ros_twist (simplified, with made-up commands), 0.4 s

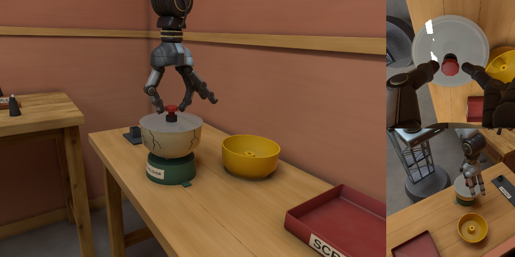R 701 1 219, 0 0 -100, 96 -29 0, 44, tips 0 -35 176, 30 124 157, 0 33 178, -30 125 157. Camera 225 -577 420, 66 67 -34, 72 -69 3

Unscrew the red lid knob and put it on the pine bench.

twist: {linear: {x: 0.001, y: -0.001, z: 0.000}, angular: {x: -0.03, y: 0.00, z: -1.74}}
gripper: {position: 0.044}
thumb: {thumb_x: 0.000, thumb_y: 0.000, thumb_z: 0.000}
index: {index_x: 0.000, index_y: 0.000, index_z: 0.000}
middle: {middle_x: 0.000, middle_y: 0.000, middle_z: 0.000}
ring: {ring_x: 0.000, ring_y: 0.000, ring_z: 0.000}
